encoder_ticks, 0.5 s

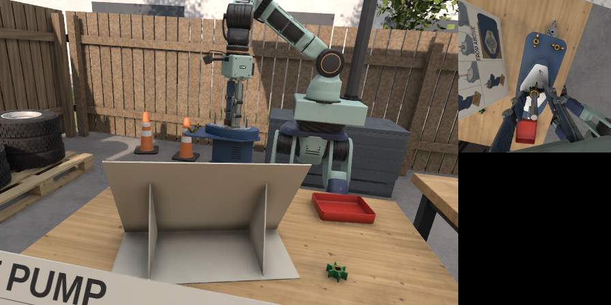R joints 87 55 75 101 -56 72 -117, 417 -305 289, 0 0 -100, -86 -50 0, 45. Torso joints 387. Base. Camera 1276 -177 479, -93 -14 -33, -17 98 7
3041,2674,2903,3198,1406,2862,720,45,387,0,0,2048

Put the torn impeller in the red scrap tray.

3051,2644,2933,3175,1443,2899,698,36,388,0,0,2048
